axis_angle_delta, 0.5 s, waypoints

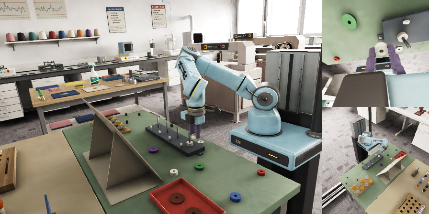R 463 -21 103, 0 0 -100, 0 -100 0, 25. Base. Camera 995 616 481, -49 -82 -29, -85 53 -8

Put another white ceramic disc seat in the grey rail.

position: -2.1 -13.8 1.7; rotation: -0.74 0.52 -0.42 0.1; gripper: 1.6
